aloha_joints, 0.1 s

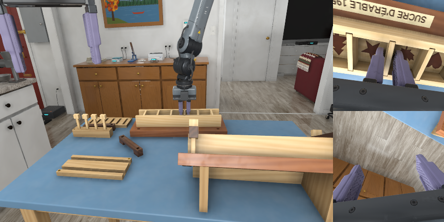R joints 124 -7 -122 117 -44 16 -149, 317 46 1227, 0 0 -100, 0 100 0, 94. L joints -12 84 -90 105 13 -20 53, -32 483 912, -1 0 -100, 54 84 0, 20. Torso joints 765. Base. Camera 680 42 1263, -83 41 -37, 46 89 -5
[-0.213, 1.470, -1.573, 1.829, 0.223, -0.349, 0.925, 0.21, 2.158, -0.127, -2.126, 2.034, -0.770, 0.273, -2.609, 1.00, 0.765, 0.000, 0.000, 0.000]

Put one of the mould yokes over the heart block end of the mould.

[-0.214, 1.479, -1.573, 1.839, 0.225, -0.351, 0.924, 0.21, 2.158, -0.127, -2.126, 2.033, -0.770, 0.273, -2.609, 1.00, 0.765, 0.000, 0.000, 0.000]
